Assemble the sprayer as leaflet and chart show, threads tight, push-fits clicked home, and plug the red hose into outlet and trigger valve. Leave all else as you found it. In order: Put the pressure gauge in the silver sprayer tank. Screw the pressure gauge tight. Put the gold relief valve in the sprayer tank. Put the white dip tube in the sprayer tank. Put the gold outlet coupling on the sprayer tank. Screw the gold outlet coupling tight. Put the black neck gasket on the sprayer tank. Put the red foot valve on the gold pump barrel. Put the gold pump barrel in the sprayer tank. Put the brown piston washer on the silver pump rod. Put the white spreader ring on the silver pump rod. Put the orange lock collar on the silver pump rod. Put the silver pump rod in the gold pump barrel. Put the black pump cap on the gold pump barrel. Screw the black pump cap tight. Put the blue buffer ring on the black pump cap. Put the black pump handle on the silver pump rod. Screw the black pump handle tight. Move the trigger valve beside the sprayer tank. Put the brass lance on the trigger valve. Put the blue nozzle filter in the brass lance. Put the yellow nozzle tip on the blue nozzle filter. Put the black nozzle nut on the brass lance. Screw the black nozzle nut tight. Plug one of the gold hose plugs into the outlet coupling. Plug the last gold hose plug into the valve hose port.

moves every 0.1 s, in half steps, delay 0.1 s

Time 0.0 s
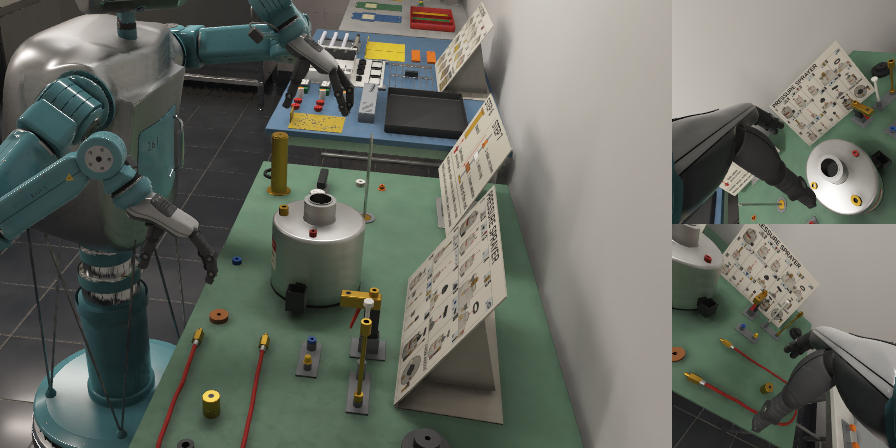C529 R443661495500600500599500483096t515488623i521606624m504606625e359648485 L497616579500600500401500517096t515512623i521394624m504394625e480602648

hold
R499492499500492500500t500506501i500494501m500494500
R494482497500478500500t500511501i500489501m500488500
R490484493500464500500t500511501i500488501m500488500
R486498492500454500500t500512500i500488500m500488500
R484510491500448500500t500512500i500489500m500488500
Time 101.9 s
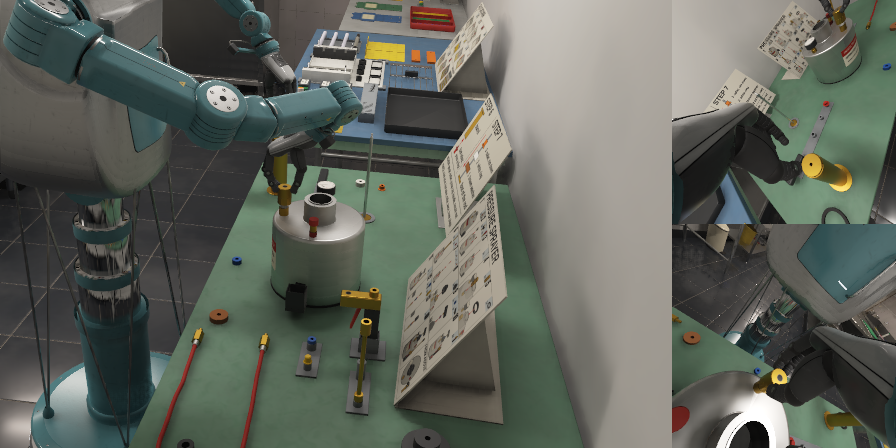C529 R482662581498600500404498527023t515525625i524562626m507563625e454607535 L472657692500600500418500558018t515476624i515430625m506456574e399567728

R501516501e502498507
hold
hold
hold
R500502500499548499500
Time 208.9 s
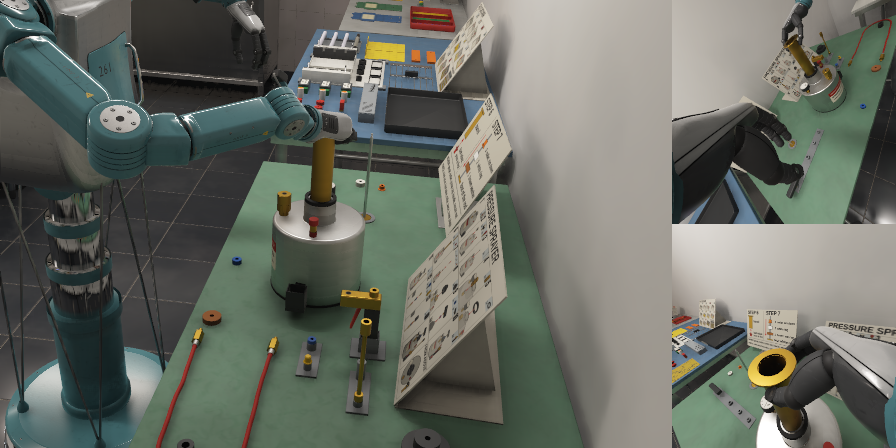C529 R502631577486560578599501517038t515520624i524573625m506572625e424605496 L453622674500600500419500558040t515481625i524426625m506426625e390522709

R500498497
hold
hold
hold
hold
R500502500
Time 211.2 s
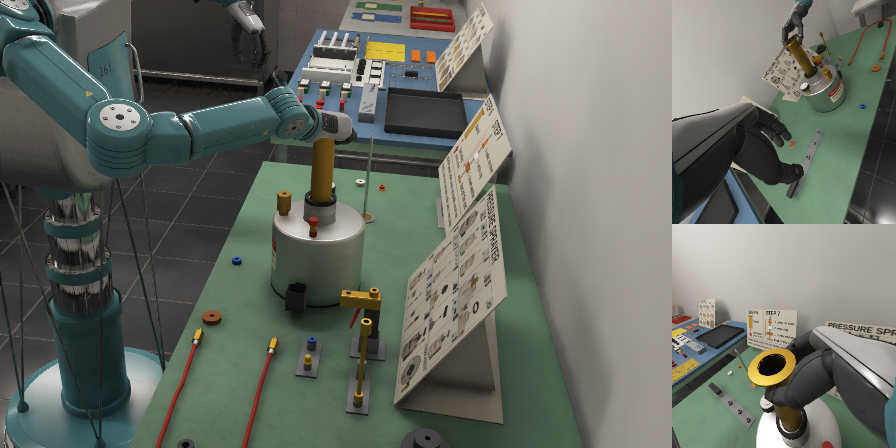C529 R502631577486561578599501517038t515520624i524573625m506572625e424604496 L453622674500600500419500558040t515481625i524426625m506426625e390522709

hold
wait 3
R500496500
hold
hold
hold
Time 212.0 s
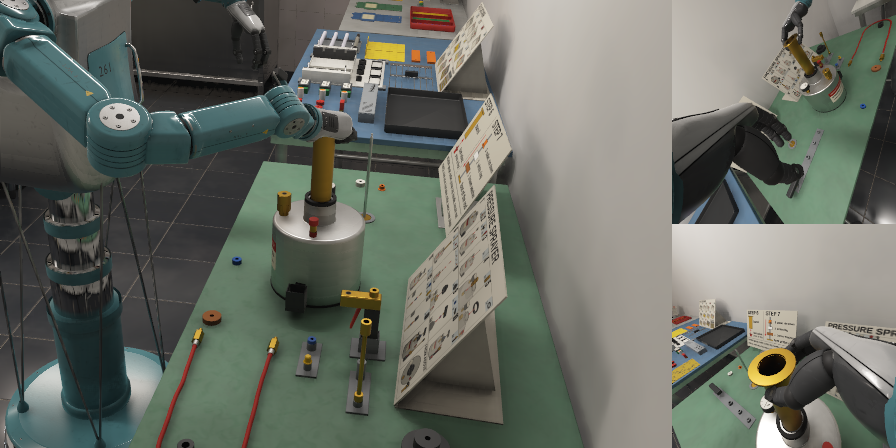C529 R502630577486560578599501517038t515520624i524573625m506572625e424604496 L453622674500600500419500558040t515481625i524426625m506426625e390522709

R499500501
hold
hold
R500500500
hold
R499500501
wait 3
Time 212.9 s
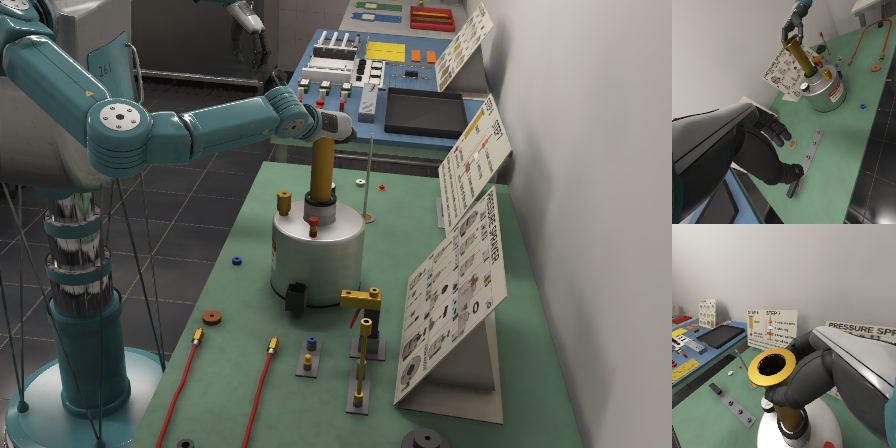C529 R502630577486560578599501517038t515520624i524573625m506572625e424604496 L453622674500600500419500558040t515481625i524426625m506426625e390522709

R500500497
hold
hold
hold
hold
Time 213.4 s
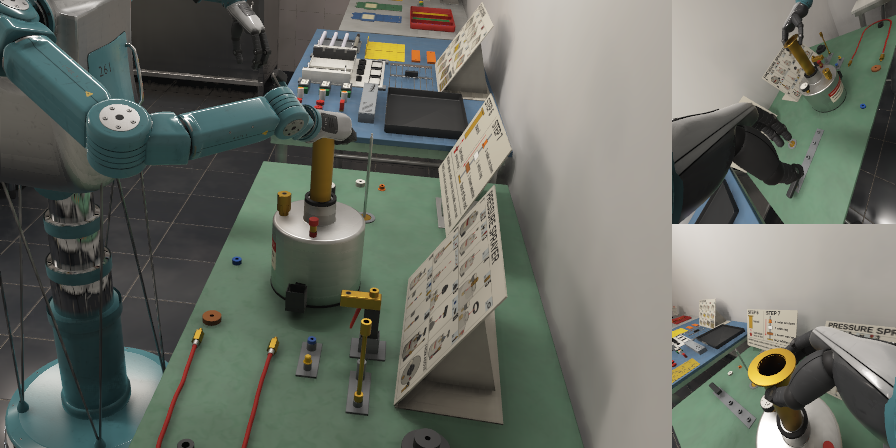C529 R502631577486560578599501517038t515520624i524573625m506572625e424604496 L453622674500600500419500558040t515481625i524426625m506426625e390522709

hold
R501498499
hold
R500498500
hold
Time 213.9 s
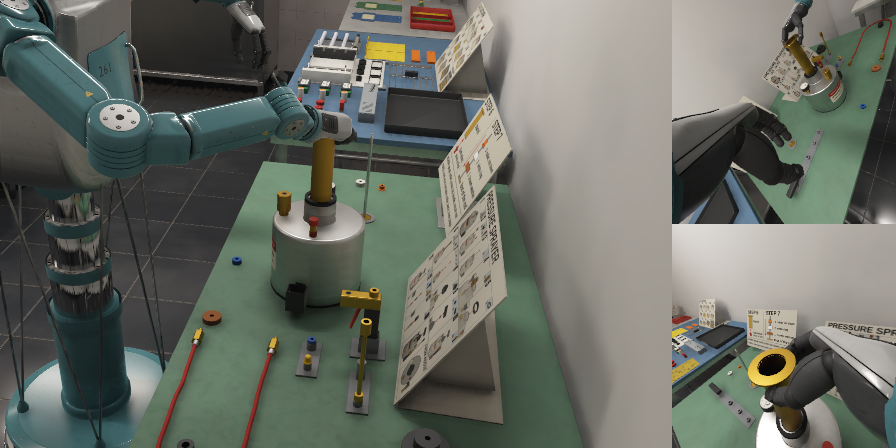C529 R502631577486561578599501517038t515520624i524573625m506572625e424604496 L453622674500600500419500558040t515481625i524426625m506426625e390522709

R500500500
R500504500
R500510500
R500514500
R499514499
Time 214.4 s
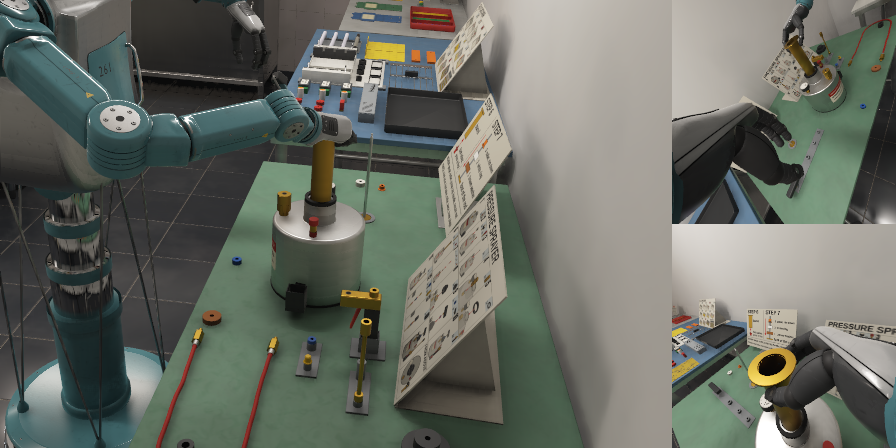C529 R502632577486561578599501517038t515520624i524573625m506572625e424605496 L453622674500600500419500558040t515481625i524426625m506426625e390522709

R499508499
hold
hold
R500530500t502529491m501487497
R500562500
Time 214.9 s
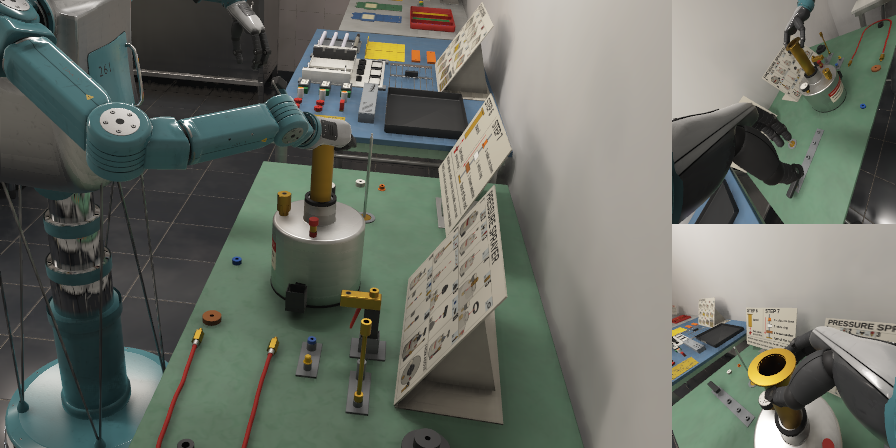C529 R502634577486560578599501517038t515520624i524573625m506572625e424606496 L453622674500600500419500558040t515481625i524426625m506426625e390522709

R499576501
R501572501
R500568500
R500560500
R500546500
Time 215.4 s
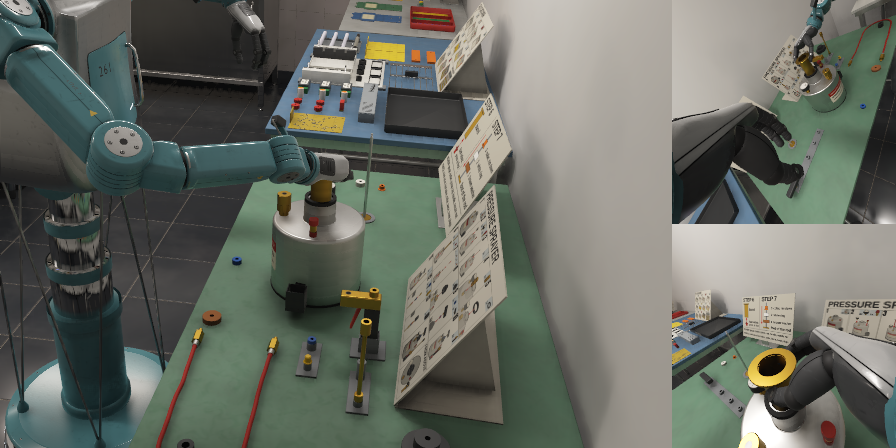C529 R502654577485560578599502517038t514520624i524573625m507573626e422615502 L453622674500600500419500558040t515481625i524426625m506426625e390522709

R500532500
R500516500
R500504500
hold
Rt505529491
Rt503522494i498489498m499490497
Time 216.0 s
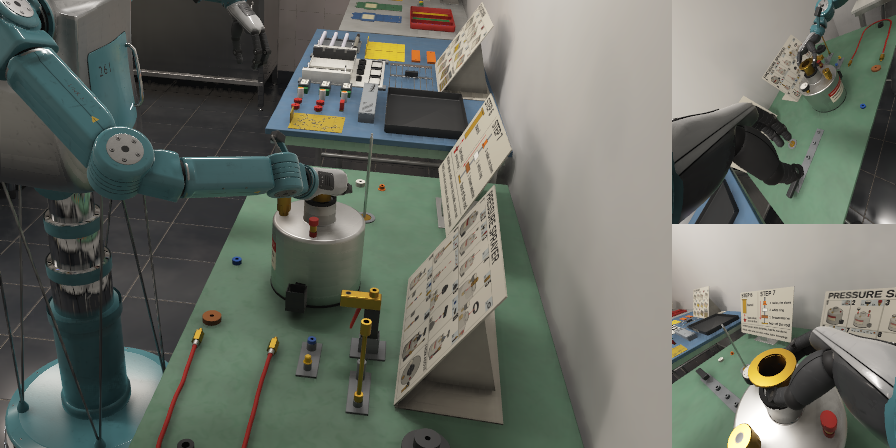C529 R502660577486561578599502517038t514520624i524573625m507573626e421619505 L453622674500600500419500558040t515481625i524426625m506426625e390522709

Rt501508498i499496499m500496499
Rt499500500i500501500m500501500
Rt500499500
R500500500t500499500i500502500m500502500
Rt501499500i500502500m500503500
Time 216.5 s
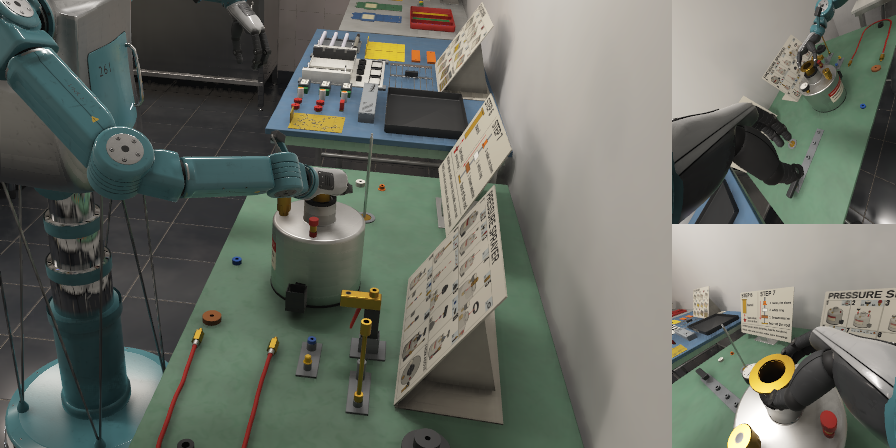C529 R502660577486561578599502517042t513517624i524575625m507574626e421619505 L453622674500600500419500558040t515481625i524426625m506426625e390522709

Rt501499500i501502500m500503500
hold
Ri501501500
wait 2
Rt502502500i499499500m500498499
Rt502501500
Rt502499500i500501500m500501499
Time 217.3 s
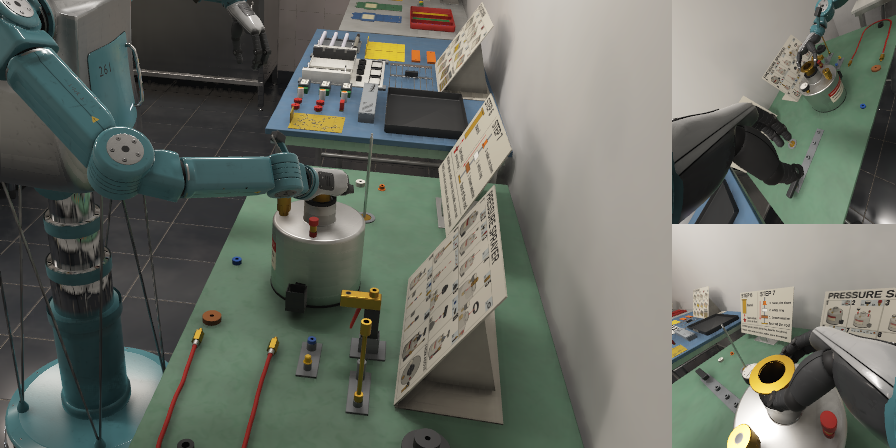C529 R502660577486560578599501517047t513516624i524579625m507576626e421619505 L453622674500600500419500558040t515481625i524426625m506426625e390522709

Rt502497500i500502500m500505500
Rt501496500i500502500m500506500
Rt501497500
Rt502498500i500501500
hold
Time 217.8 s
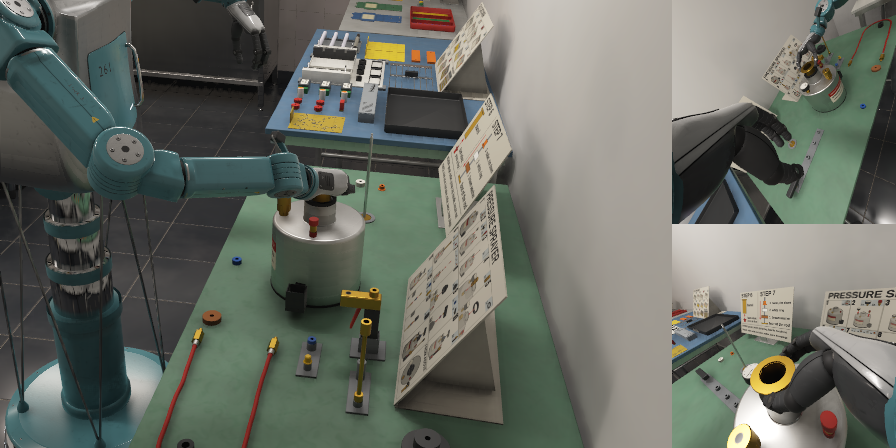C529 R502660577486560578599501517054t514513624i523581625m507581625e421619505 L453622674500600500419500558040t515481625i524426625m506426625e390522709

Ri501500500
hold
Rt503500501
Ri500498500
Rt503494500i500505499m500506500
Rt502490500i500509500m500509500
Rt502490499i500509499
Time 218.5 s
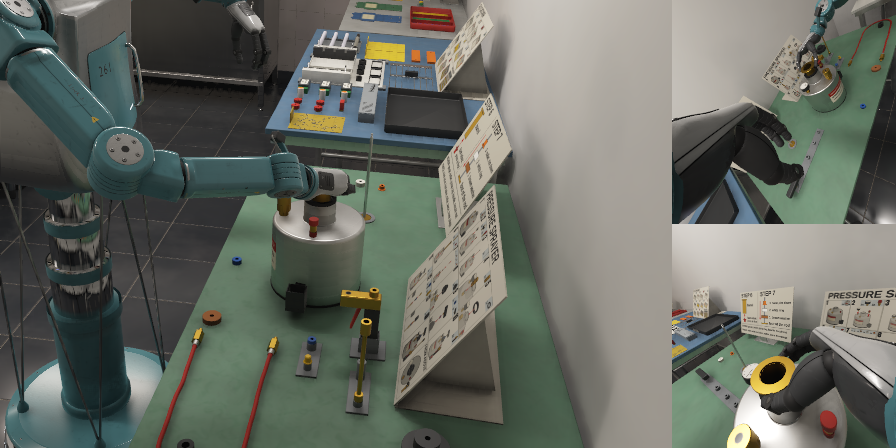C529 R502660577486560578599501517059t515509625i524584625m507583625e421619505 L453622674500600500419500558040t515481625i524426625m506426625e390522709

Rt499496500i500504500
Rt499501500
Rt498502500i500499500
hold
Ri500499500
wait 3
Rt500498500i500502500m499502500
hold
Rm500502500
hold
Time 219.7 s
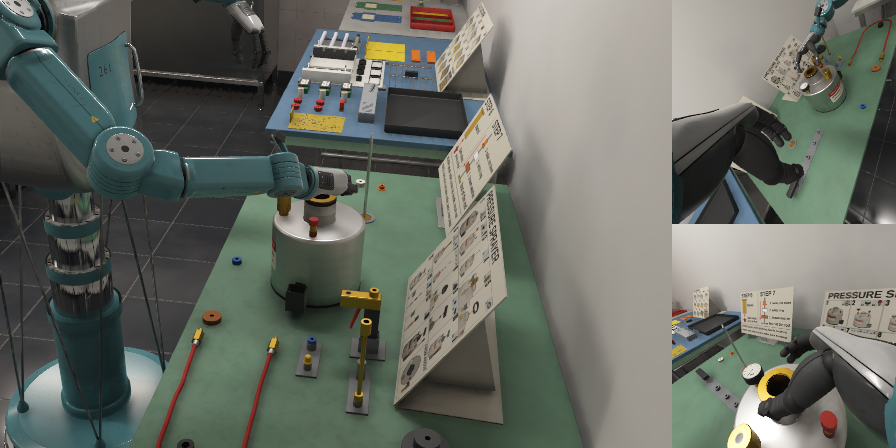C529 R502660577486560578599501517076t515501624i524592625m506592625e421619505 L453622674500600500419500558040t515481625i524426625m506426625e390522709

R499496499
R501482490e502484486
R504466481
R505456477
R504460479
R501474487
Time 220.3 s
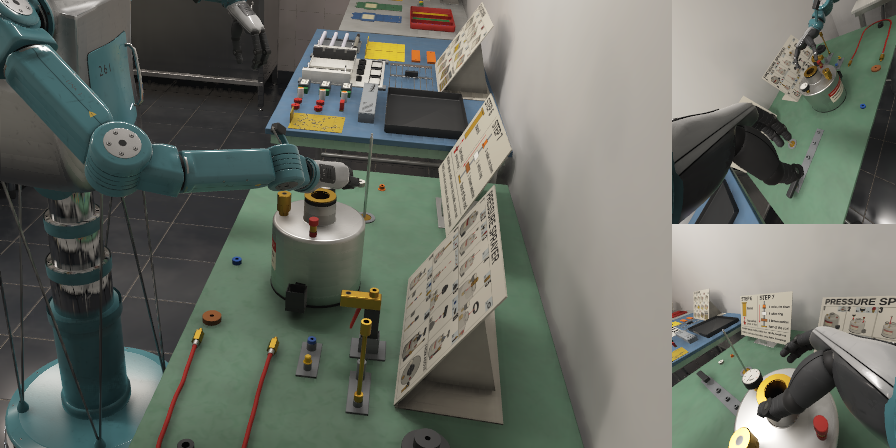C529 R503654574486561578599501517076t515501624i524592625m507592625e421615501 L453622674500600500419500558040t515481625i524426625m506426625e390522709

hold
R500498500
hold
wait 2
Le504494493
hold
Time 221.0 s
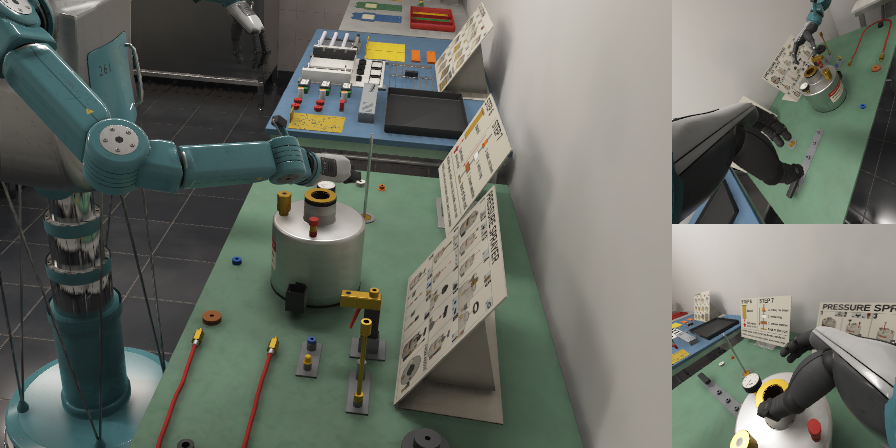C529 R503650572486561578599501517076t515501624i524592625m507592625e421614500 L453622674500600500419500558040t515481625i524426625m506426625e390522709

hold
Le505494491
hold
Le507492490
hold
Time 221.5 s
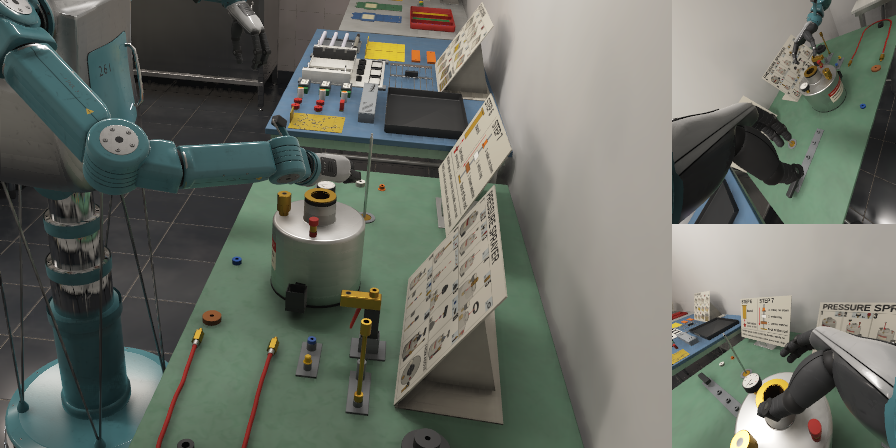C529 R503650572486560578599501517076t515501624i524592625m507592625e421614500 L453622674500600500419500558040t515481625i524426625m506426625e391520707

Le507492490
hold
Le508490486
Rt500501500i500498500m500499500 Le509488481
R490492485497500497500t500507500i500492500m500494500 L519488488495498490500
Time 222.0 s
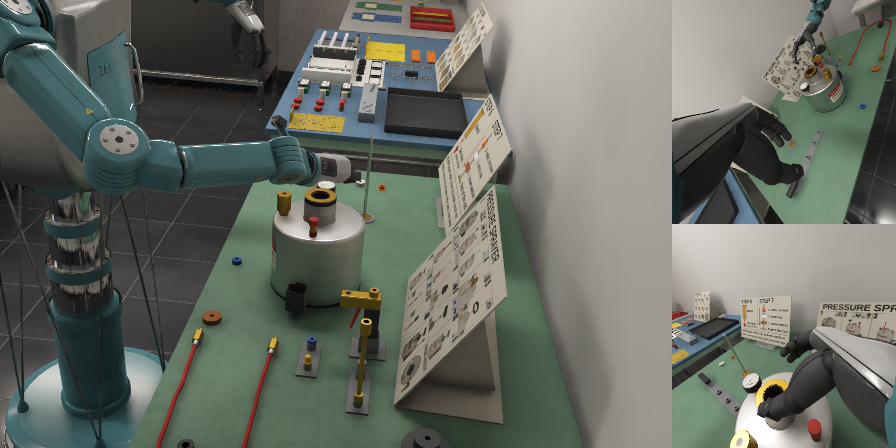C529 R503650572486560578599501517076t515501624i524592625m507592625e421614500 L453622674500600500419500558040t515481625i524426625m506426625e393518705

R473480458490498496500t500512500i500487500m500488500 L550472470489498473500
R454480435484496493500t500512500i500487500m500488500 L570458464486496462500
R442494421480494492500t500511500i500494500m500488500 L575450467486492459500
R438506411478494491500t500503500i500495500m500495500 L576444472486486459500
R438508409478494491500t500503500i500496500m500495500e436470434 L573440481487482461500
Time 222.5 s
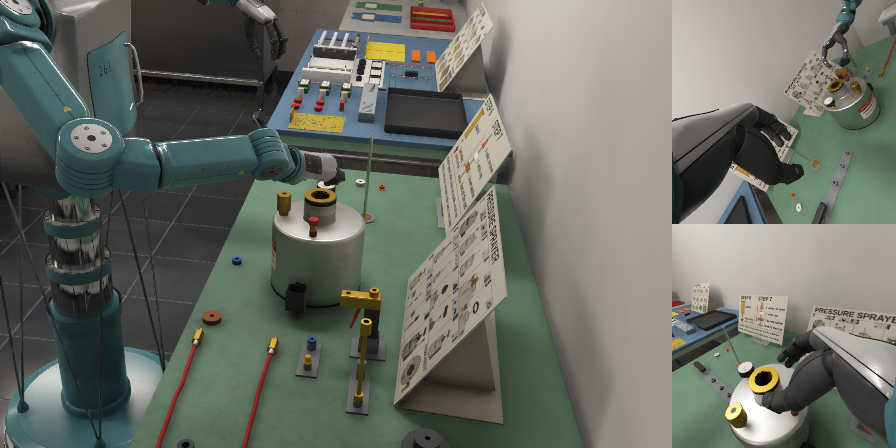C529 R494648559487569571598498519050t515514624i524578625m507579625e413610487 L467614667523597492420524555040t515481625i524426625m506426625e387535721

R436508410480492492500t500503500m500498500e434466441 L571436495490474464500
R438508411480492492500t500499500i500501500m499500500 L567434511495466468500
R438508411478494491500t500507499i499497500m500496499 L546446533498460484500e526578511
R438508411477494492500t500502500i500499500m500499500 L514468552502456510500e511512500
R436506410479494494500t500507499i500497500m500497500 L473494549507472531500e486450492
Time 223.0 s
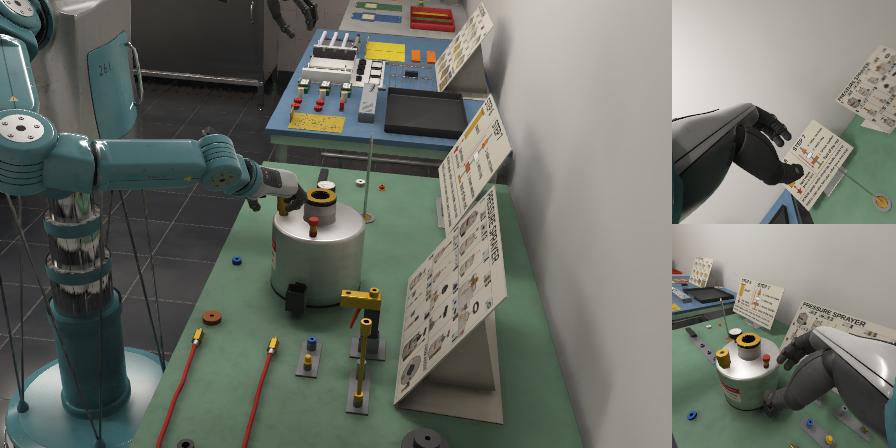C529 R478650534491583555597494525043t515517624i524575625m506575625e394601471 L485598668551586496419549531040t515481625i524426625m506426625e391565731

R436508410479492494500t500499500i500501500m500502500 L437516529509496546500e461414486
R438508411479492494500m500501500 L414524513509518549500e446408479
R436508413477494495500 L405526502506534547500e441426478
R438506411477494495500 L405520496501544540500e443464488
R439508413479494496500 L406516494498552534500
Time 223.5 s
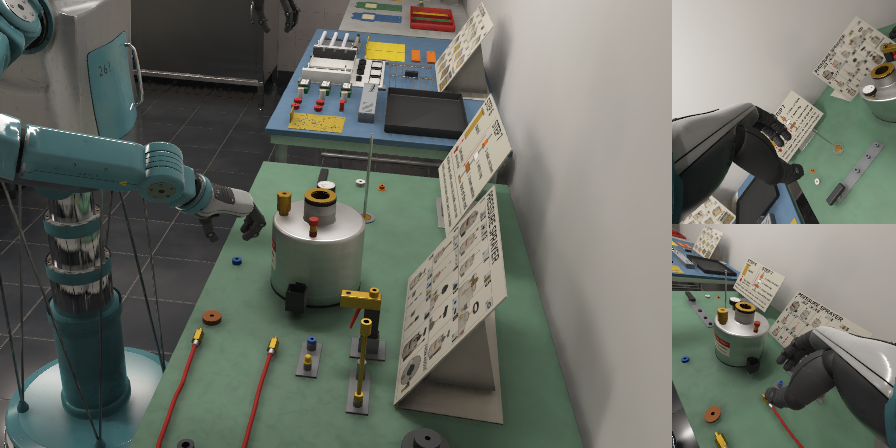C529 R461653510494593537595493532039t515520624i523574625m506574625e376589463 L467601675516599504407514534040t515481625i524426625m506426625e381547727

R439508413479494496500 L430510492498542523500
R438510411476494497500 L469504495499522510500
R438510411476494497500
R438510411476494497500
R438508411477494495500
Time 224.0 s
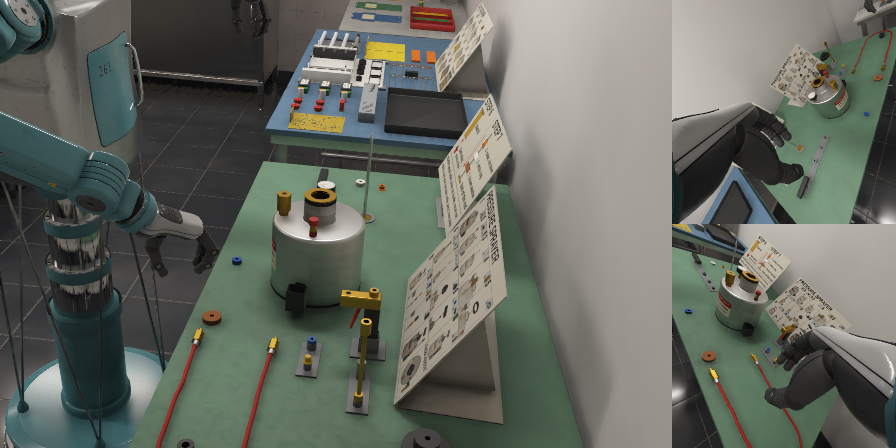C529 R445655485497599516592496538040t515520624i523574625m506574625e363574462 L453603674501600500419500559040t515481625i524426625m506426625e374548727

R436508413477494495500
R453508434483496498500
R479504470492498500500
hold
R500500500
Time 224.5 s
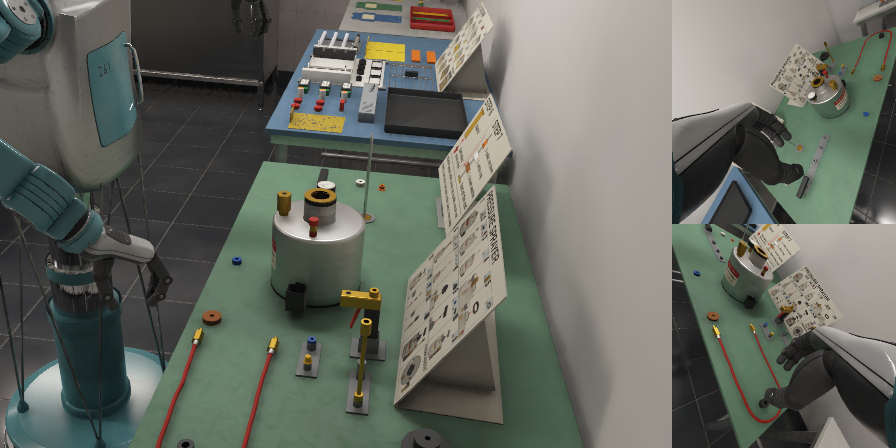C529 R432657466500600500591500542040t515519624i523574625m506574625e356566463 L453603674500600500419500559040t515481625i524426625m506426625e374548727

hold
R500504500 L499504499
R500516500e497520500 L500516500e502524504
R500530500e497534500 L501530501e503546506
R501542501e501542501 L501542499499500501500e503552503
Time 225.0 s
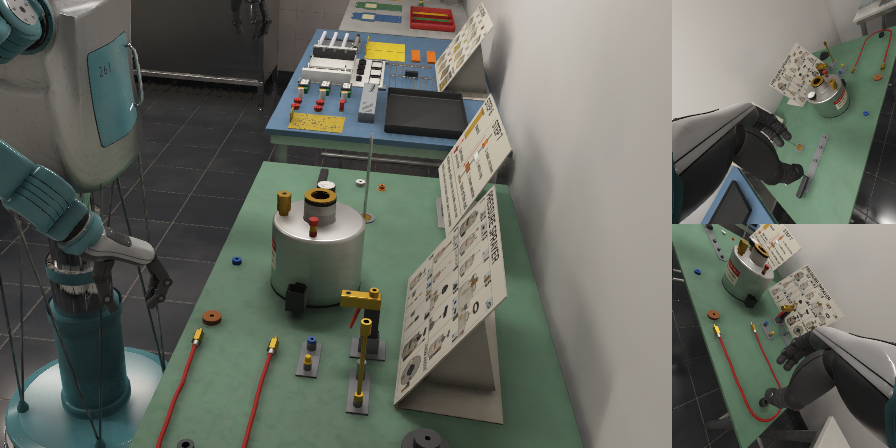C529 R432658466500600500591500542040t515519624i523574625m506574625e356567463 L453605674500600501419500559040t515481625i524426625m506426625e374550728

R500552500e506546500 L501550499e503550500
R501554499e506548500 L500554500e503550500
R501546499e503542500 L501546501e501544499
R500540500e503538500 L500542500e500540497
R499540501e501538501 L500540500e500540497
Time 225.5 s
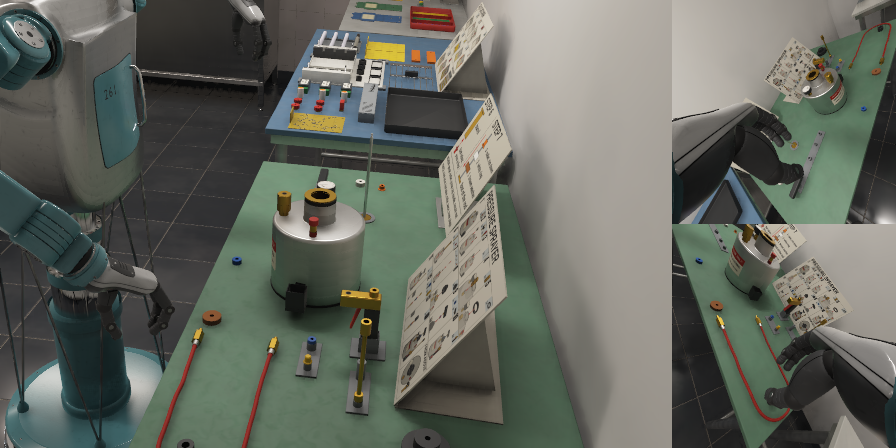C529 R432671466500600500591500542040t515519624i523574625m506574625e357579463 L453618674500600500419500559040t515481625i524426625m506426625e375563728

R500538500e501536501 L500538500e500538497
R500538500e503536500 L500536500e500536497
R500534500e501534501 L500534500e498534496
R500536500e501534501 L500538500e498536496
R500538500e501538501 L500540500e498538496
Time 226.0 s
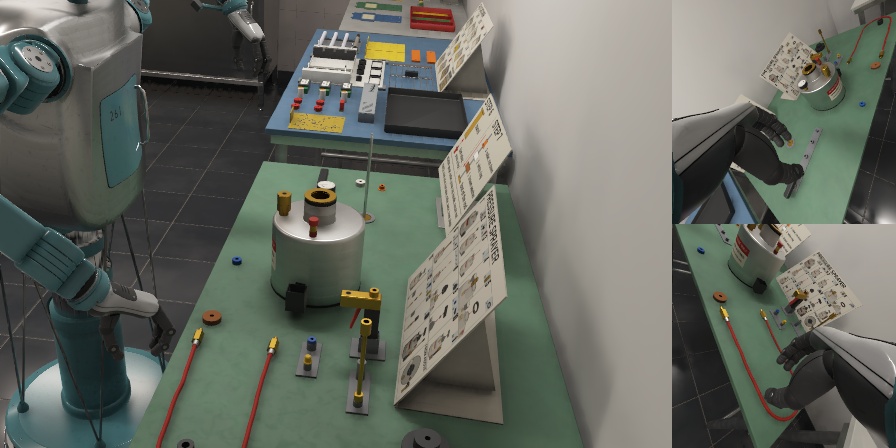C529 R432682466500600500591500542040t515519624i523574625m506574625e357589463 L453628674500600500419500559040t515481625i524426625m506426625e374573727

R500538500e501538501 L499538501e497538494
R499534501e497536503 L497534500e494538495
R500524500e495532506 L497524500e494540495
Re493520504 Le494526497
hold
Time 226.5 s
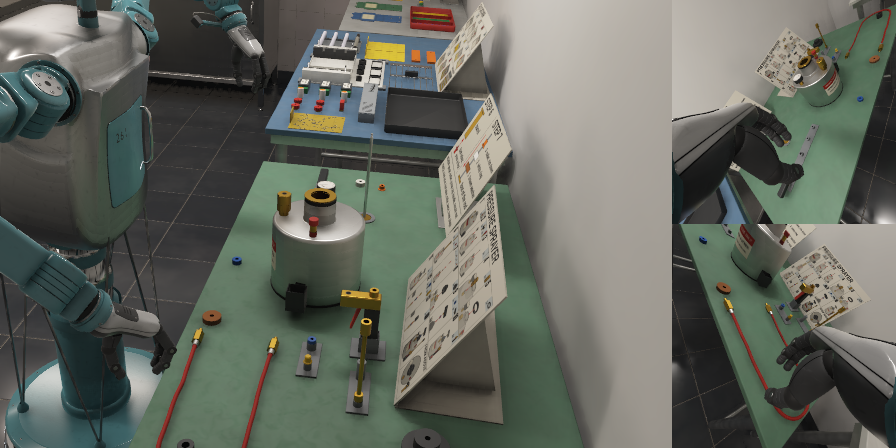C529 R432691466500600500591500542040t515519624i523574625m506574625e357599464 L453637674500600500419500558040t515481625i524426625m506426625e373584726

hold
hold
hold
hold
Lt500503500i500496501m500503499
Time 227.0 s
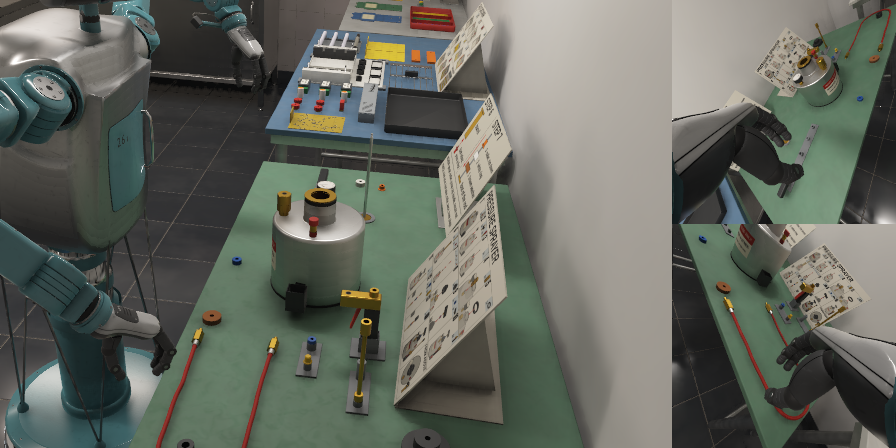C529 R432691466500600500591500542040t515519624i523574625m506574625e356599464 L453637674500600500419500559040t515481625i524426625m506426625e373585726

Lt500512501i498486502m499516489
Lt500523501i496476501m499527472
L500500500t500524499i493477498m500524461
Lt500520497i494483496m501514466
Lm501503480
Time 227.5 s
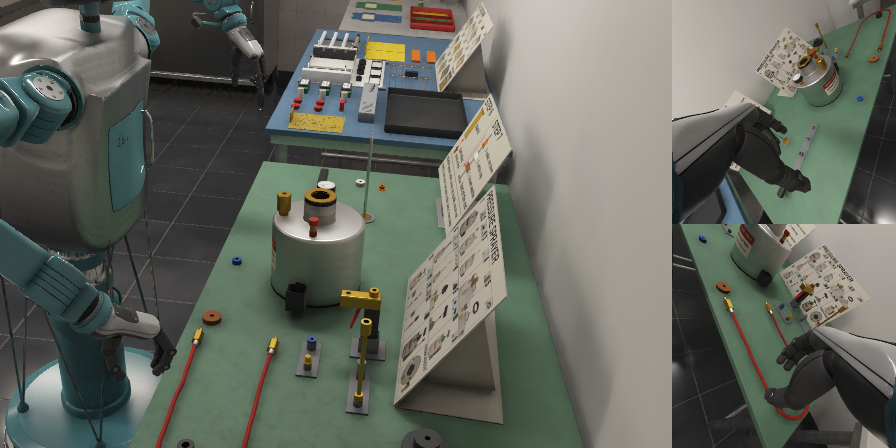C529 R432691466500600500591500542040t515519624i523574625m506574625e356599464 L453637674500600500419500559059t515501626i520402627m505452598e373585726

Li498494498m501502492
Lm500500494
hold
L503502497t500498501i499502501
L518518475496498502500t500493501i500508501
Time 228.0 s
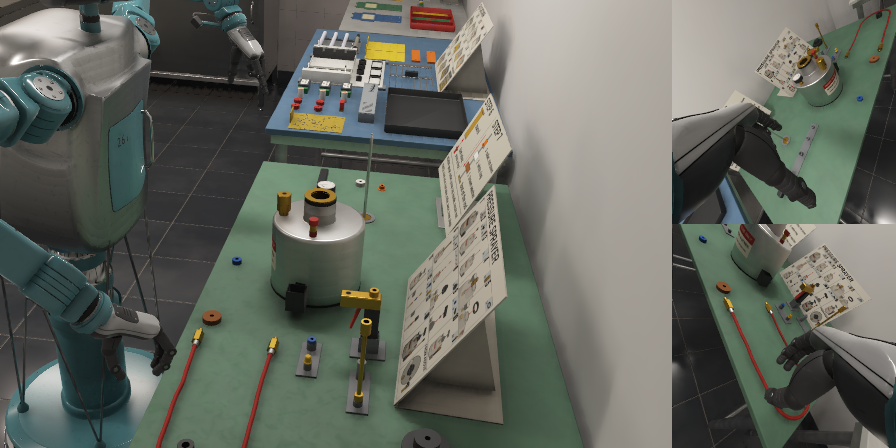C529 R432691466500600500591500542040t515519624i523574625m506574625e356599464 L453637674500600500419500559072t515512623i515395624m506456575e373585726

L537538449493498504500t500489501i500511501
L544548429492498506500t500487501i500513501
L543548419490496505500i500513500
L534544417490496502500t500495499i500512500e625662505
R499500501 L529540417490496502500t500496498i500504500e615672479
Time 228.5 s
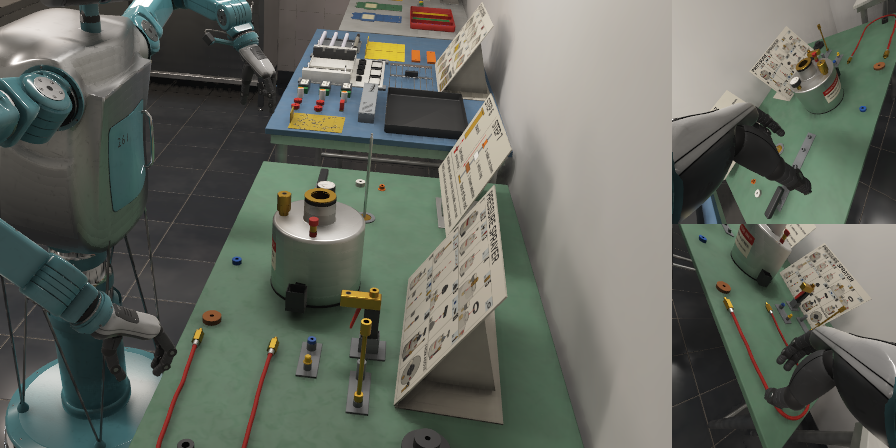C529 R432691466500600500591500542040t515519624i523574625m506574625e356599464 L461646660496600494418500557049t515498626i515411626m506456574e395598731

L521538410492496503500t500492499i500505500e609646454
L514542398493496504500t500499500i500503500e603622435
L505546387490498505500t501490500i501515499m500500498
L495548386490498505500t500497500i500501500m500501500
L484548389490496505500t500496500
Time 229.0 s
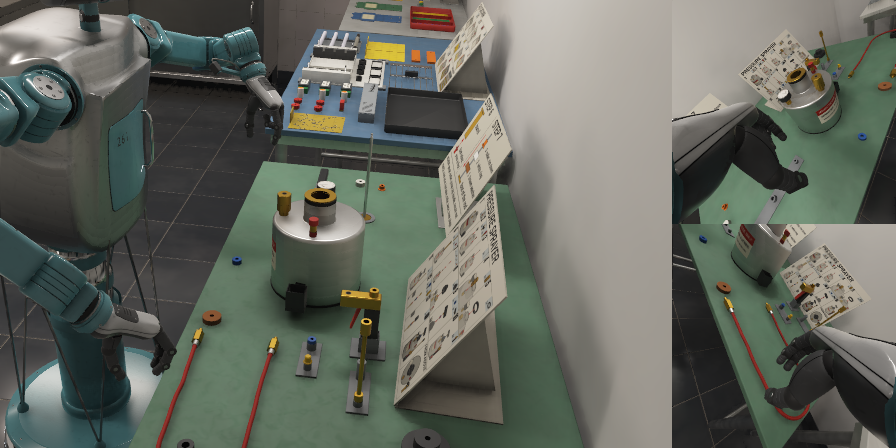C529 R432691466500600500591500542040t515519624i523574625m506574625e356599464 L466658634492599485416501554038t515492625i515422625m506456574e423636718

L474546393490496505500t499499500m500500501
L464548401489496503500t500499500
L458548411489496503500
L455548417490498505500
L461548422490498505500
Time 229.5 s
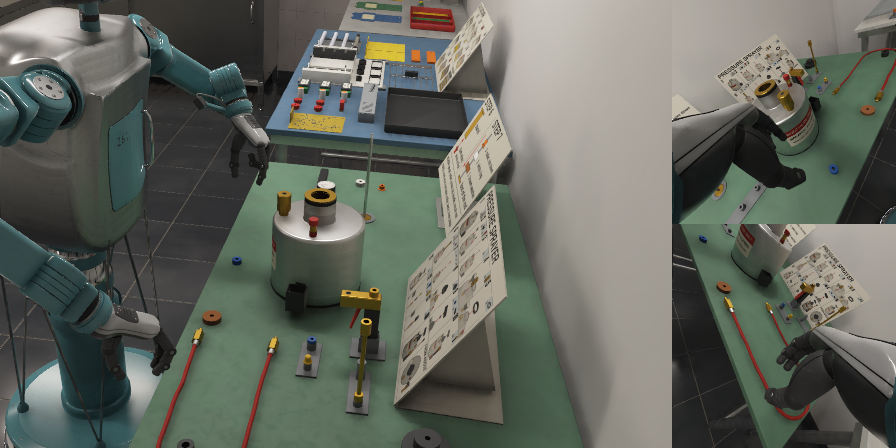C529 R432691466500600500591500542040t515519624i523574625m506574625e356599464 L459671606488596476414502551034t515487624i515420625m506456574e433655696

L472548422489496503500
L486548416489496503500
L494548410490496505500
L499548408490496505500e492532430
L501548408489496503500e491526434
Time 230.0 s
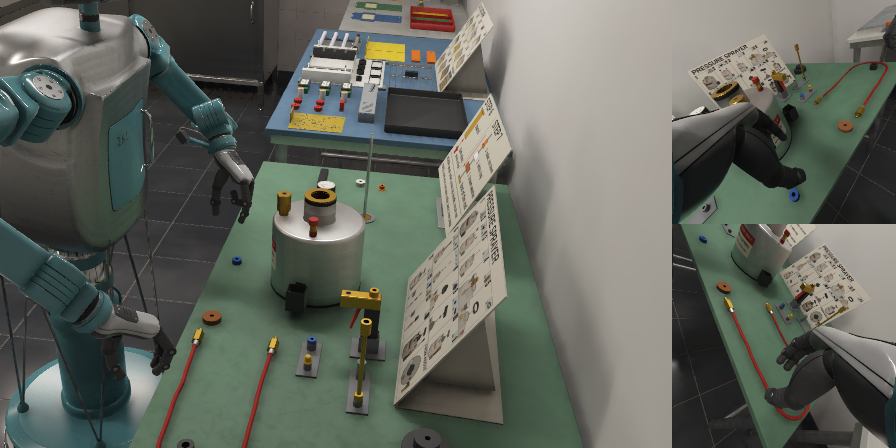C529 R432691466500600500591500542040t515519624i523574625m506574625e356599464 L453683583485593467412503548034t515487624i515420625m506456574e430669678

L501548408489496503500
L500548409489496503500
L500548409489496503500
L502550414489498503500
L500554424490498505500
